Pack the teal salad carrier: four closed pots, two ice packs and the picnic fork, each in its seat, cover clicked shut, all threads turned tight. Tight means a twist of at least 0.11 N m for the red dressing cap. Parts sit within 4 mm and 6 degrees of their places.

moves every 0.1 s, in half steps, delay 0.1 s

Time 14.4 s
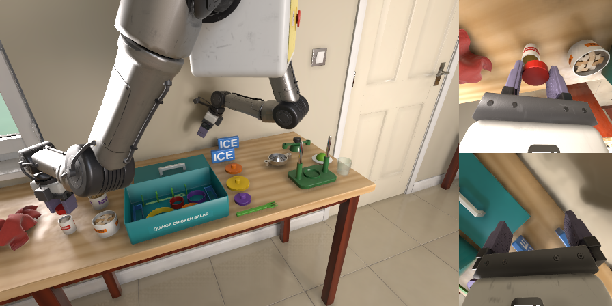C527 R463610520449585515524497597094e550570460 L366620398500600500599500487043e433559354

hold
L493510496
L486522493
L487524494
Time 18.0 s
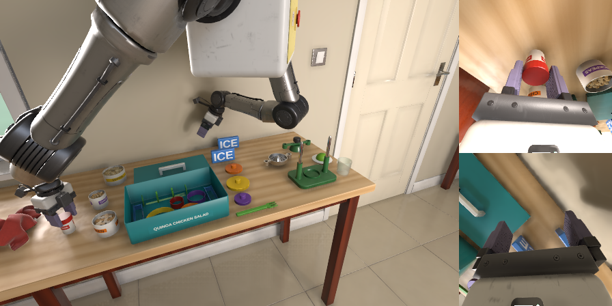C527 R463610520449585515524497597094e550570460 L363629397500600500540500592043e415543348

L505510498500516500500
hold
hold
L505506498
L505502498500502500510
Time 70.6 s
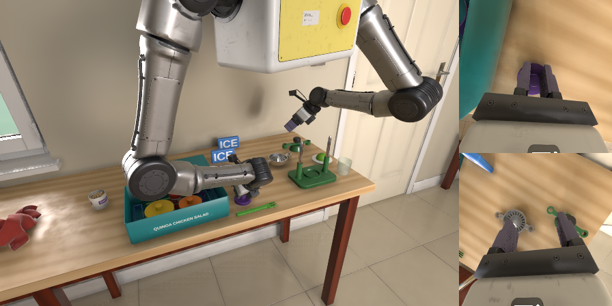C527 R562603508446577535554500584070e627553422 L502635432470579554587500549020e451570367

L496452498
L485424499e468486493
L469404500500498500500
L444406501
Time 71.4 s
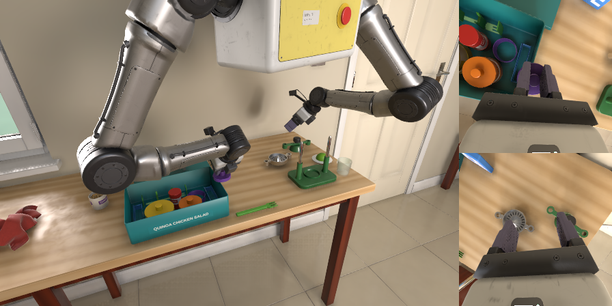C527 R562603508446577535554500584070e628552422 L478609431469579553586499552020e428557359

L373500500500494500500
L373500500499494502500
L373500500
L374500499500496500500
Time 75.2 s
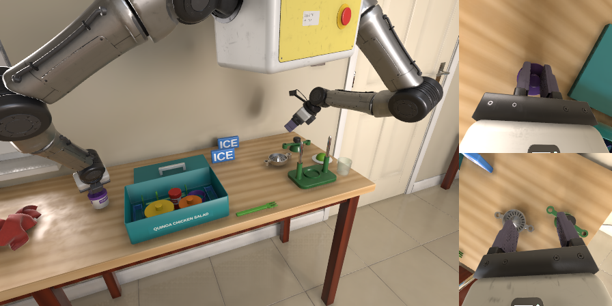C527 R562603508446577535554500584070e628553422 L373620431462579549579500562020e400524354

L552418503500516500500
L574416503500520500500
L594428504500524500500
L605444504501528498500
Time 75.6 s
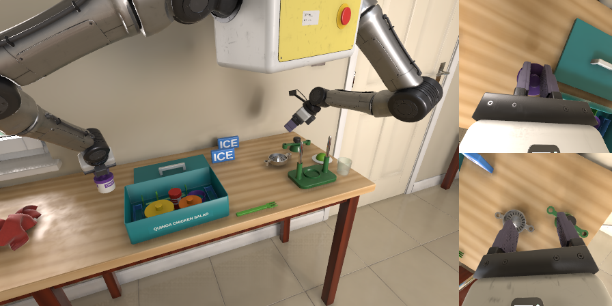C527 R562603508446577535554500584070e628553422 L388603432469579553587500550020e398512346

L615468505501530498500
L620486505500532500500
L624496505500534500500
L623500504500534500500
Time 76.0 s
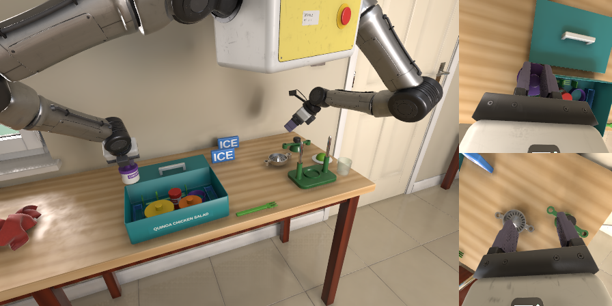C527 R562603508446577535554500584070e627553422 L417599433484579560597500525020e399512344

L623502504501532498500
L621500503501532498500
L614500504500530500500
L603500503500528500500
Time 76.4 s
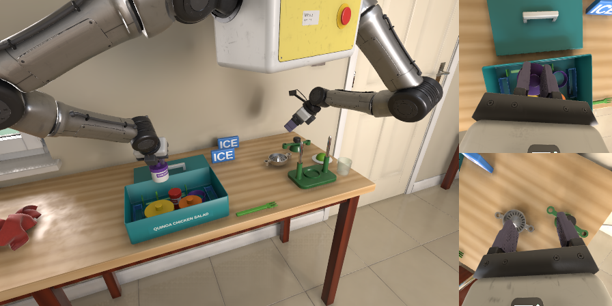C527 R562603508446577535554500584070e627553422 L442599434498579562600500502020e401520348

L588500503500524500500
L571500501498518499500
L553498501499514497500
L535500501501510498500
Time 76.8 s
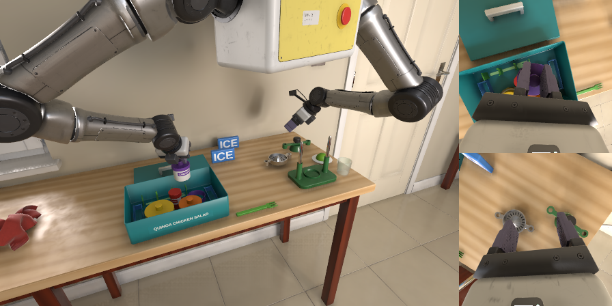C527 R562603508446577535554500584070e627553422 L456599434507579561599499489020e402526352

L518500500
hold
hold
hold
hold
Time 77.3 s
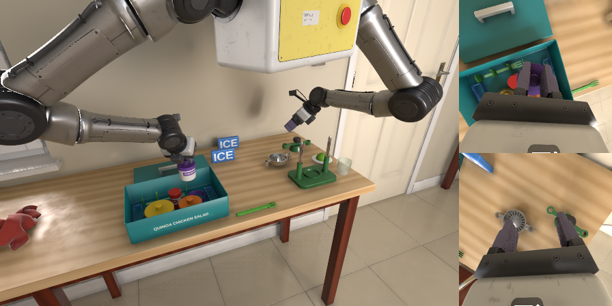C527 R562603508446577535554500584070e627553422 L458599434508578561599499488020e402527353

L515514501
L530532501499500502500
L529556501e518540522
L513572500
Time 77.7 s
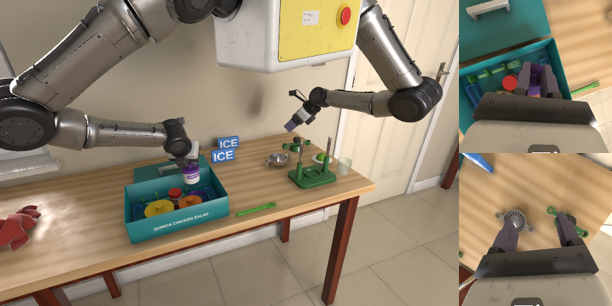C527 R562603508446577535554500584070e627553422 L463608434507579561599500488020e405533356

L503568499
L501556498
L501544498
L498534499
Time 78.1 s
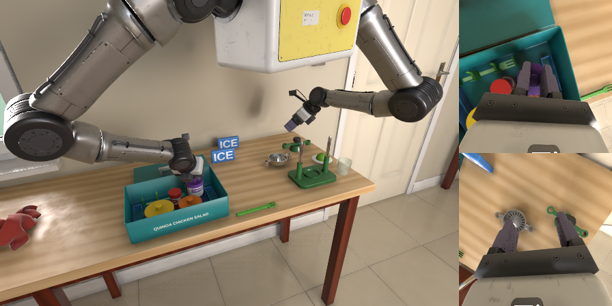C527 R562603508446577535554500584070e627553422 L463619434507579561599500488020e409539358

L498530499
L500526500
L500514500
L500504500
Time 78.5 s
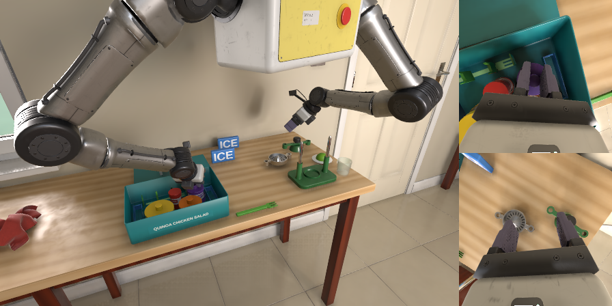C527 R562603508446577535554500584070e627553422 L463624434507579561599500488020e411541358

hold
hold
L500502500500500500510
hold
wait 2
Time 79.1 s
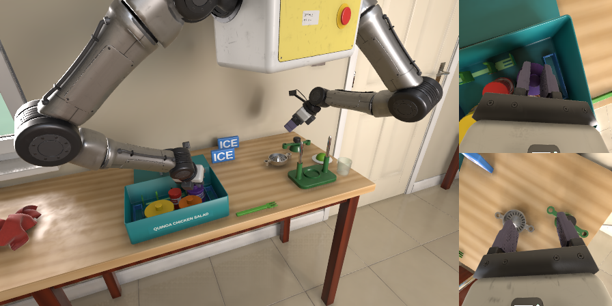C527 R562603508446577535554500584070e627553422 L463624434508579561599500488027e411541358

hold
hold
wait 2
L500476500
L500454504500502500518
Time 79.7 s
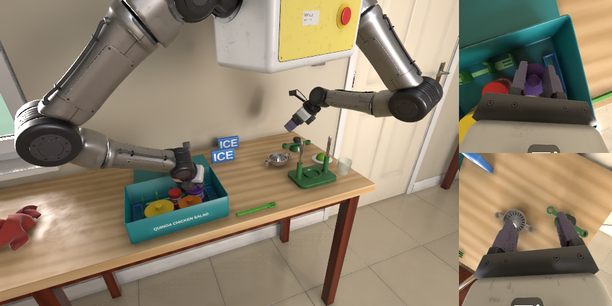C527 R562603508446577535554500584070e627553422 L463622434508579561599500488030e410540358

L505446522500512500500
L515450547500524500500
L529470586500540500500
L537492611500552500500
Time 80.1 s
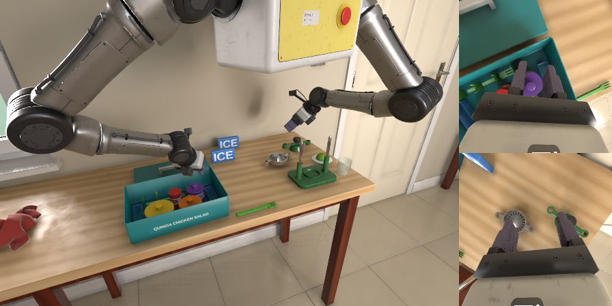C527 R562603507446577535554500584070e627553422 L466612444518579559596500471041e405536369

L541502625500558500500
L541506622498560499500
L540510619498560499500
L537512616499558502500
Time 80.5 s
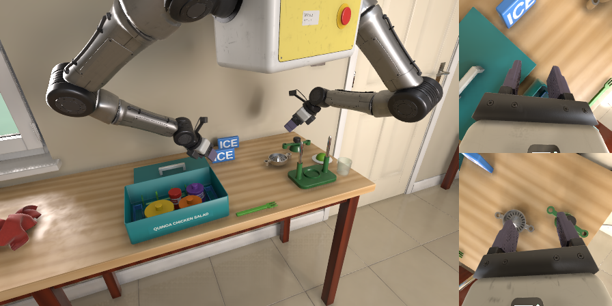C527 R562603508446577535554500584070e627553422 L475614470542579545574499432048e405526411

L533514610499554502500
L530512603500550500500
L527508587500542500500e604454624
L523506567500534500500e575488565
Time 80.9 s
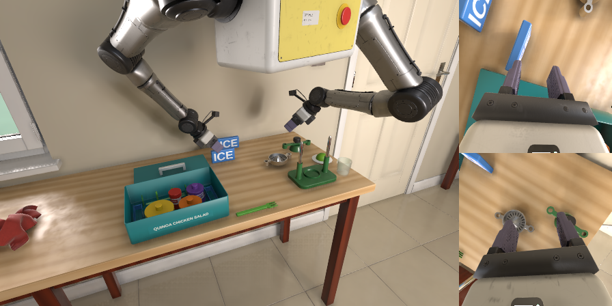C527 R562603508446577535554500584070e627553422 L482616495556579525541500409048e425511449

L517508546497526501500e552508534
L513508537499520502500e542512523
L510504529499514502500e531512515
L506502514500508500500e514508507
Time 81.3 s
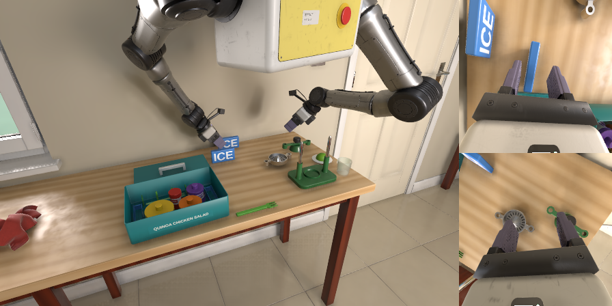C527 R562603508446577535554500584070e627552422 L484618502558580517529500404048e435513454

hold
hold
hold
L507512504
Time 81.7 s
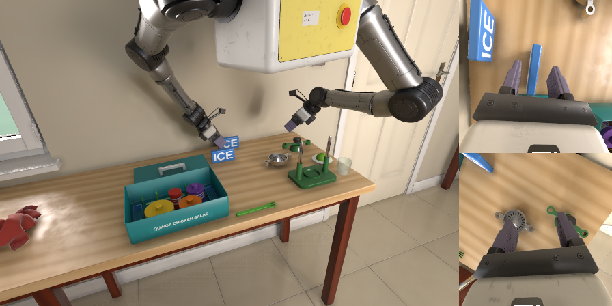C527 R562603508446577535554500584070e627553422 L485618502559579516527500404048e435513455

L514526503e512532493
L517532502e512540488
L513530502e512538488
L507526504e512532488
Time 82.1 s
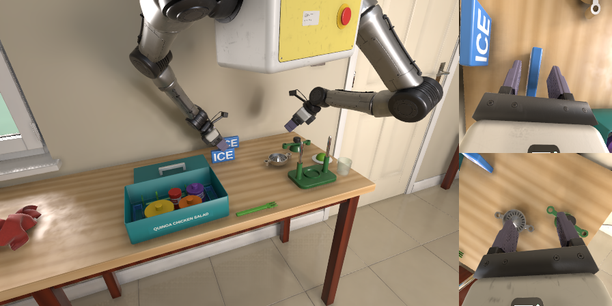C527 R562603508446577535554500584070e628553422 L488624503559579516527500404048e438521453

L502520501e509524491
L500512500
hold
hold
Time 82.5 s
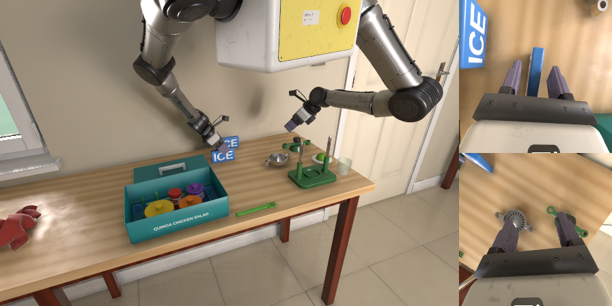C527 R562603508446577535554500584070e627552422 L488627503559579517527500404048e439524452

L500500500500500500468
hold
hold
hold
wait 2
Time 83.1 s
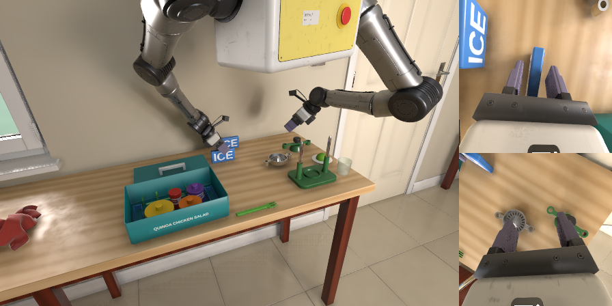C527 R562603508446577535554500584070e627552422 L488627503559579517528500404033e440524452

hold
hold
hold
hold
L499478497500498500500
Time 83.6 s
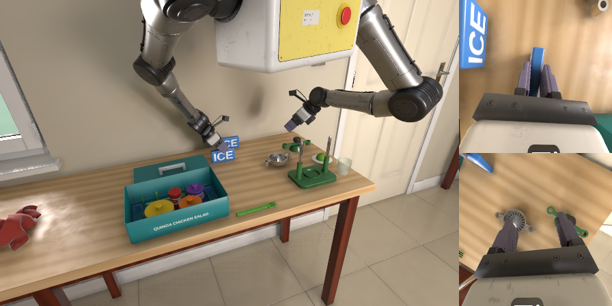C527 R562603508446577535554500584070e627552422 L488626503559579517528500404020e439524452

L493456492500494500500e461460499
L472438471500482500500
L456430445500470500500
L445426426500462500500
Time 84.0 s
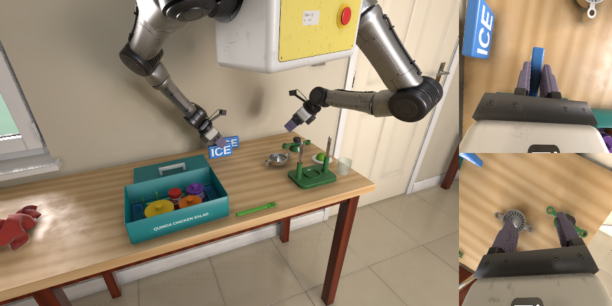C527 R562603508446577535554500584070e628552422 L483615497555580525540500408020e426512449

L440428422501458498500
L435442415499454497500
L431458409498452499500e413478400
L429478403498450499500e419504378
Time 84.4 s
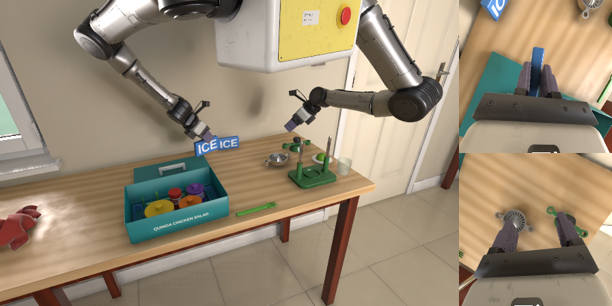C527 R562603508446577535554500584070e628552422 L468602478544579542569500427020e406501432

L426492401500448500500e428526356
L426500401501446498500e438546325
L424500401501446498500e457554301
L423500398500448500500e478542303
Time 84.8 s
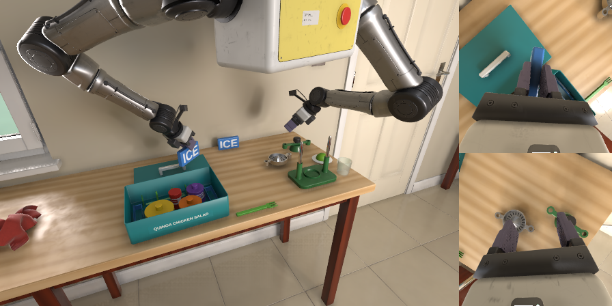C527 R562603508446577535554500584070e628553422 L450601454522579557594500465020e392509395

L419500396500448500500
L418502398500446500500
L419502401500446500500
L427500404500450500500
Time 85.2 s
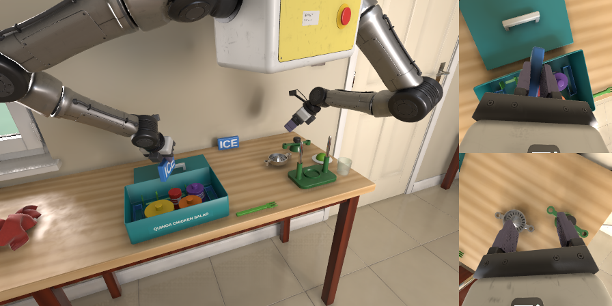C527 R562603508446577535554500584070e628553422 L435601435501579561600499499020e393510360

L433500409500454500500
L442500423500460500500
L452500439500468500500
L466500457500476500500
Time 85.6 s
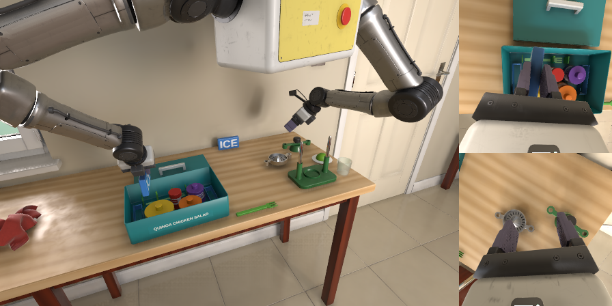C527 R562603508446577535554500584070e628553422 L422601417483579559596499529020e397506343

L477500469499482502500
L487500485
hold
hold
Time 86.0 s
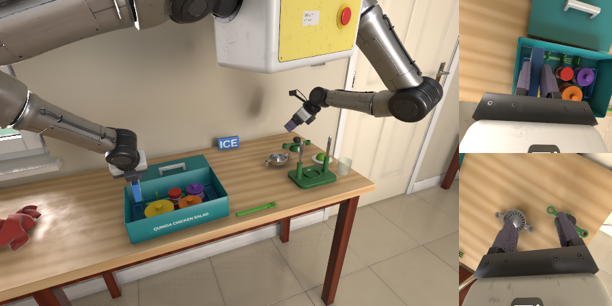C527 R562603508446577535554500584070e628553422 L419601413478579557593500537020e398504340

hold
L492514485
L484532474
L486556478
L494572490501500498500e500542531
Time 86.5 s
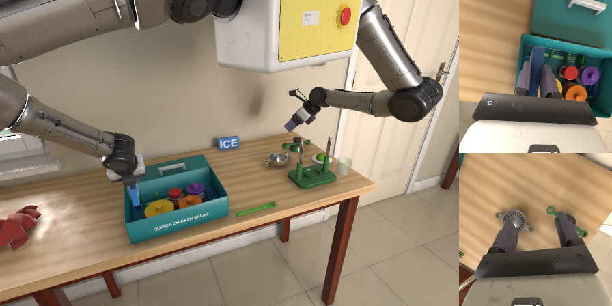C527 R562603508446577535554500584070e627553422 L416606410478579557593500537020e399507340

L498568499
L500554500
L499542497
L499534497
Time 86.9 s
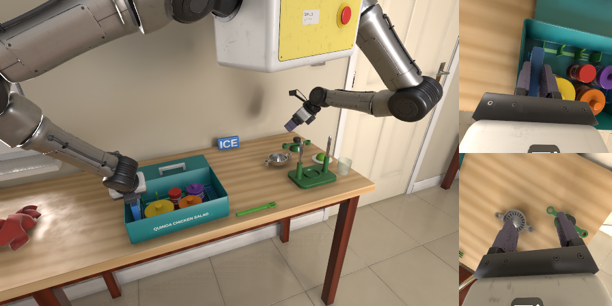C527 R562603508446577535554500584070e627552422 L416619409478579557593499537020e400516346

L500530500
L503526499
L500516500
hold
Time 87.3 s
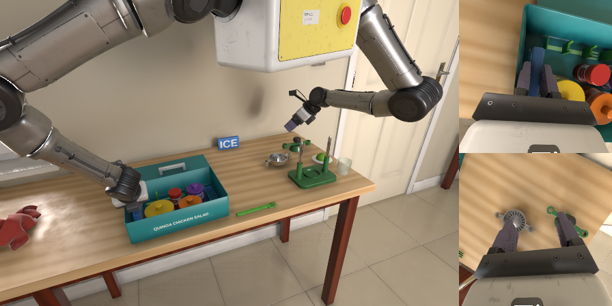C527 R562603508446577535554500584070e627552422 L416626409478579557593499536020e401519348

hold
L500502500500500500510
L500502500500500500505
hold
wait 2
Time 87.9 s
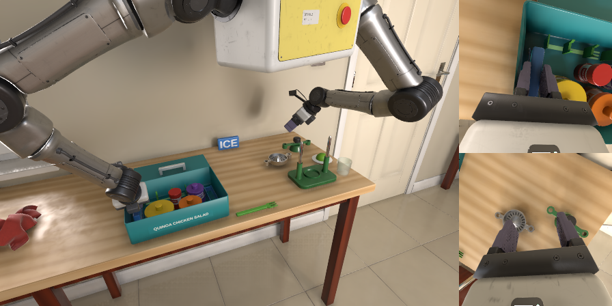C527 R562603508446577535554500584070e627552422 L416626409478579557593499536025e401520348

hold
hold
hold
L500480500
L500462500
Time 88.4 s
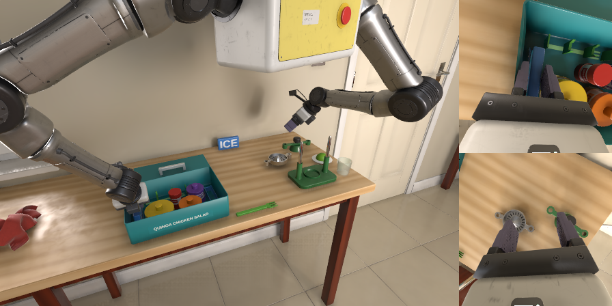C527 R562603508446577535554500584070e627552422 L416624409478579557593499536025e400519348

L498450499
L500448500
L500456500
L500468500
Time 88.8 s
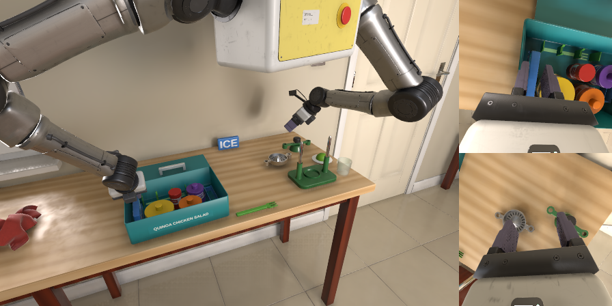C527 R562603508446577535554500584070e627552422 L416614409478579557593499536025e399511343

L500484500
L499496502
hold
hold
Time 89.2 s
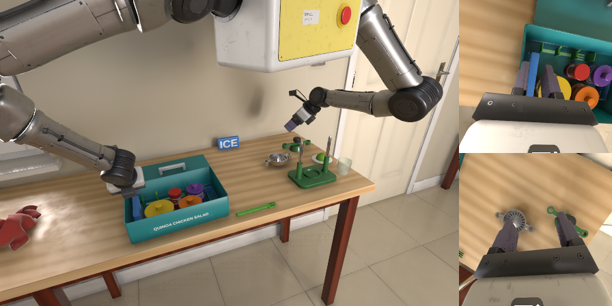C527 R562603508446577535554500584070e627552422 L416612409478579557593499536025e399510342

hold
B498494498
B495485494
B491474489
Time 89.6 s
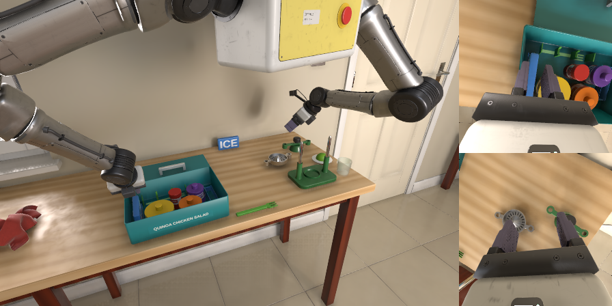C527 R565603508446577535555500583070e630552423 L418612411479579557593499536025e401510344

B488463485
B486454481
B484447479
B483442477
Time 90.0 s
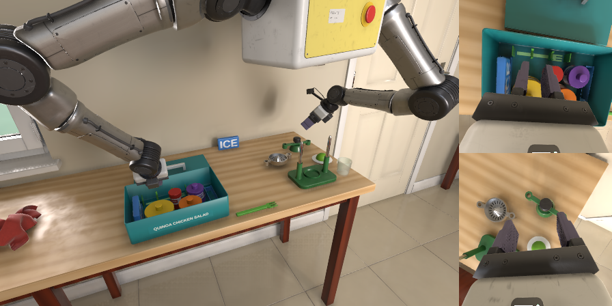C527 R593603514449577538560500580070e649552424 L441612426482579558595499530025e417510358

L503500499 B483438475
B484436474
B485437475
B487439476
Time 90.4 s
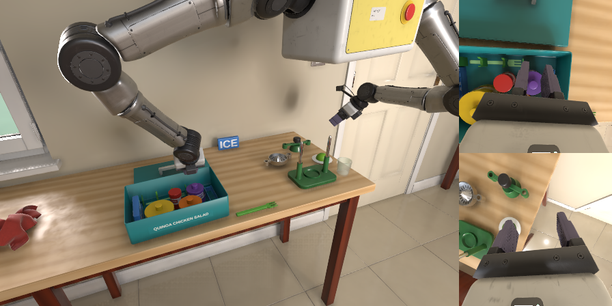C527 R628603521452577542566500575070e677552426 L469612445487579560597499522025e440510378

B490444478
B491451480
B493459484
B496468488
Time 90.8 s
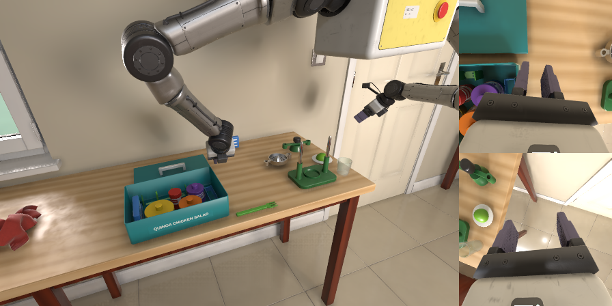C527 R651603524454577545570500572070e698552428 L489612457490579560598499517025e458510394

B498480492
B499491496
hold
hold
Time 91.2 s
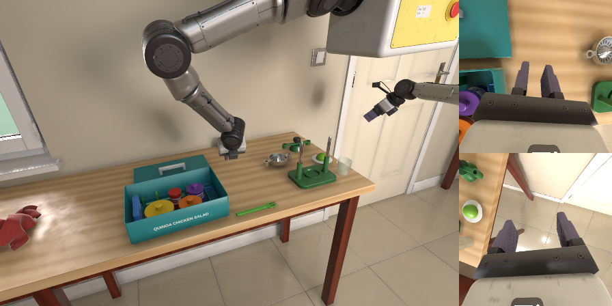C527 R657603526455577545571500570070e703552429 L494612460491579560599499516025e463510399

hold
hold
hold
hold
L498502521500488500523
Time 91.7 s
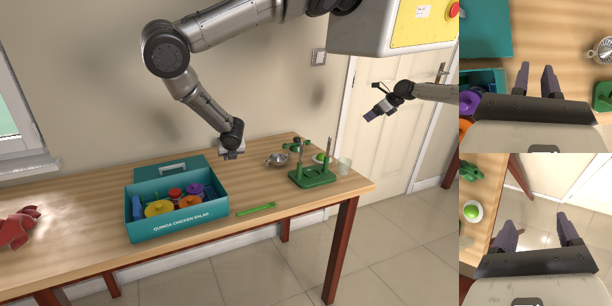C527 R657603526455577545571500570070e703552429 L493612460491579560599499516025e463510398

L496504545500472500500
L494506577500454500500
L493508597500440500500
L493508610499432502500
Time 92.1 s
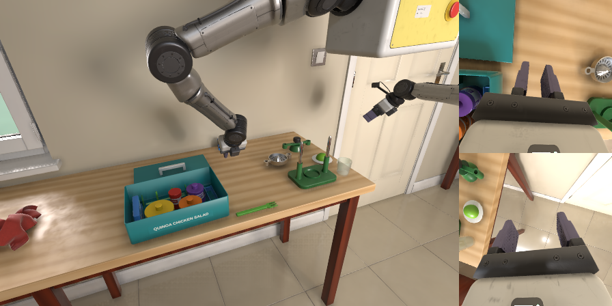C527 R657603526455577545571500570070e703552428 L492613472476579556591499540027e464518410

L493508615499426502500
L493508615500426500500e540558615
L496508614500426500500e549554618
L496508614499426502500e561552617
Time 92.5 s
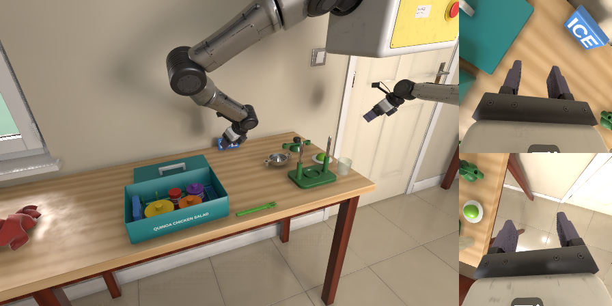C527 R657603526455577545571500570070e703552428 L491615500448579532551499586048e472531434

L497508612499428502500e571546615
L497508606499430502500
L500506596500436500500
L501506580502448501500
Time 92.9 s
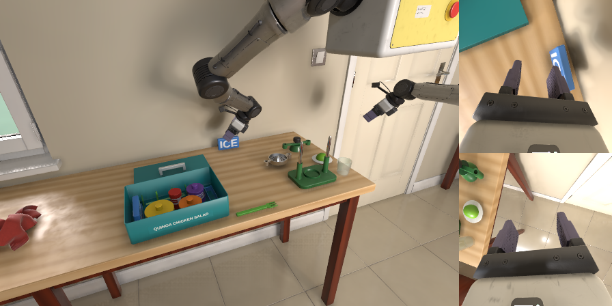C527 R657603526455577545571500570070e703552428 L490617521439579504507500600048e489539458

L500506564501458503500
L498504546499468502500
L499502530500478500500
L499500515
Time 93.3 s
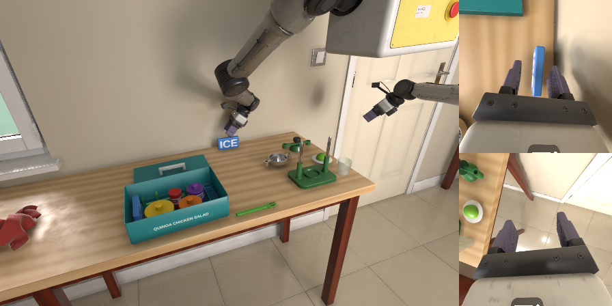C527 R657603526455577545571500570070e703552428 L490618534440579485476500597048e502541472

hold
hold
hold
hold
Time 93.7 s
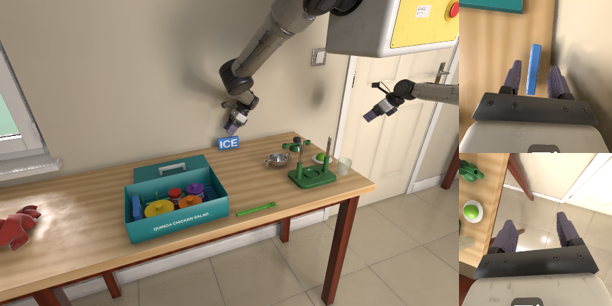C527 R657603526455577545571500570070e703552429 L490618534440579485475500597048e503541472

hold
L492512498
L484524497500498500500
L484530497
L488530497
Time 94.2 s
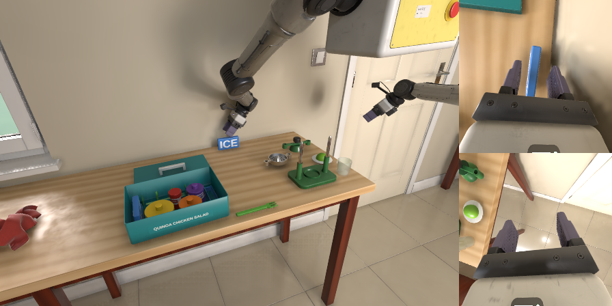C527 R657603526455577545571500570070e703552429 L488622534440579484474500597048e505542473

L492526498
L496520498
L498510499
L500504500
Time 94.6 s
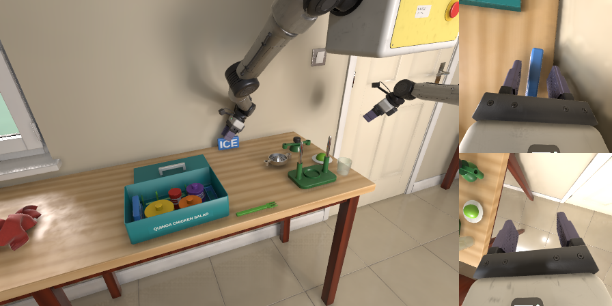C527 R657603526455577545571500570070e703552429 L487626533440579484474500597048e509544474

hold
L500500500500500500469
hold
hold
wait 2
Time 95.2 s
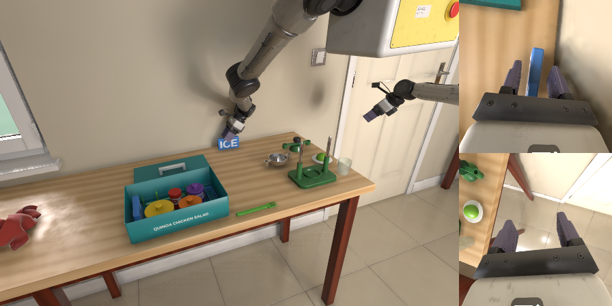C527 R657603526455577545571500570070e703552429 L487627533440579484474500597035e509544474

hold
hold
hold
hold
L500500500500500500496
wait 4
L501480498500502500500
